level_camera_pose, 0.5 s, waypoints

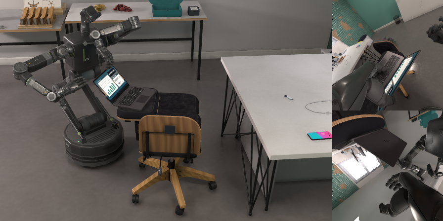R -542 1208 2259, 74 -52 -41, 48 -1 88, 52, tips 15 14 124, 21 80 126, 4 80 125, -12 81 122, -27 83 110. L -431 1189 2508, -2 100 2, -73 -3 68, 60, tips 15 -9 124, 21 -84 126, 4 -85 125, -12 -85 122, -28 -87 109. Base. Camera 2197, 0 53 85, 100 -1 0
R364802815574448459548499588052t500500500i500500500m500500500r500500500l500500500 L392797877498600502427497568060t500500500i500500500m500500500r500500500l500500500 B500500500

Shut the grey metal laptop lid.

R362809819588487454522426563052t500499500i500501500 L392799877498600502427497568061
